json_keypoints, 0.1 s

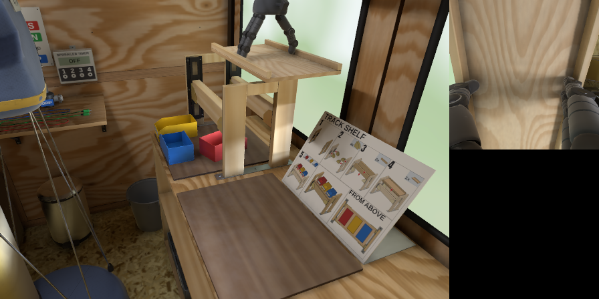R 822 -258 463, -4 0 -100, -98 18 4, 152, tips 0 -96 169, 15 89 181, -15 89 180. Base. Camera 173 -1077 661, 45 75 -48, 86 -51 0
{"arm": {"points": [826.5, -258.4, 582.9, 906.7, -273.3, 459.8, 737.2, -243.0, 466.3], "thumb": [0.0, -96.2, 168.6], "index": [15.2, 89.0, 180.6], "middle": [-15.2, 89.1, 180.4]}, "base": [0.0, 0.0, 0.000]}

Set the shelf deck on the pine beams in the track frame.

{"arm": {"points": [836.9, -209.6, 588.3, 917.6, -223.7, 465.4, 747.9, -194.1, 471.4], "thumb": [0.0, -146.6, 125.2], "index": [15.2, 128.5, 145.7], "middle": [-15.2, 130.6, 142.6]}}
